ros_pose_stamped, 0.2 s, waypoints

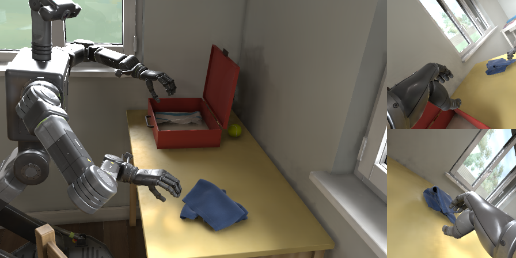R 437 -260 48, 59 -21 -78, 73 -26 63, 50, tips 15 14 124, 21 79 125, 4 79 125, -12 80 122, -27 82 109. L 464 154 251, 44 -45 -77, -54 56 -63, 60, tips 15 -9 124, 21 -84 125, 4 -84 125, -13 -84 121, -28 -86 110. Base. Camera 225 -1330 818, 22 88 -43, 97 -21 8
right_pose: {position: {x: 0.4366, y: -0.2597, z: 0.0477}, orientation: {x: 0.771, y: 0.543, z: 0.192, w: 0.271}}
right_gripper: {position: 0.0496}
right_thumb: {thumb_x: 0.0152, thumb_y: 0.0144, thumb_z: 0.1242}
right_index: {index_x: 0.0208, index_y: 0.0788, index_z: 0.1253}
right_middle: {middle_x: 0.0040, middle_y: 0.0793, middle_z: 0.1251}
right_ring: {ring_x: -0.0122, ring_y: 0.0804, ring_z: 0.1217}
right_little: {little_x: -0.0274, little_y: 0.0823, little_z: 0.1094}
left_pose: {position: {x: 0.4639, y: 0.1538, z: 0.2511}, orientation: {x: -0.353, y: 0.873, z: -0.312, w: 0.128}}
left_gripper: {position: 0.0604}
left_thumb: {thumb_x: 0.0148, thumb_y: -0.0088, thumb_z: 0.1242}
left_index: {index_x: 0.0210, index_y: -0.0844, index_z: 0.1254}
left_middle: {middle_x: 0.0035, middle_y: -0.0841, middle_z: 0.1253}
left_ring: {ring_x: -0.0127, ring_y: -0.0845, ring_z: 0.1212}
left_little: {little_x: -0.0278, little_y: -0.0865, little_z: 0.1096}
base: {forward: 0.0000, left: 0.0000, turn_left: 0.000}

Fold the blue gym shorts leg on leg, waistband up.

right_pose: {position: {x: 0.4401, y: -0.2594, z: 0.0431}, orientation: {x: 0.771, y: 0.538, z: 0.195, w: 0.280}}
right_gripper: {position: 0.0494}
right_thumb: {thumb_x: 0.0153, thumb_y: 0.0141, thumb_z: 0.1242}
right_index: {index_x: 0.0207, index_y: 0.0789, index_z: 0.1253}
right_middle: {middle_x: 0.0040, middle_y: 0.0789, middle_z: 0.1248}
right_ring: {ring_x: -0.0122, ring_y: 0.0802, ring_z: 0.1217}
right_little: {little_x: -0.0273, little_y: 0.0831, little_z: 0.1096}
left_pose: {position: {x: 0.4595, y: 0.1400, z: 0.2515}, orientation: {x: -0.336, y: 0.874, z: -0.328, w: 0.126}}
left_gripper: {position: 0.0608}
left_thumb: {thumb_x: 0.0154, thumb_y: -0.0090, thumb_z: 0.1243}
left_index: {index_x: 0.0210, index_y: -0.0835, index_z: 0.1254}
left_middle: {middle_x: 0.0036, middle_y: -0.0843, middle_z: 0.1253}
left_ring: {ring_x: -0.0127, ring_y: -0.0846, ring_z: 0.1212}
left_little: {little_x: -0.0276, little_y: -0.0857, little_z: 0.1096}
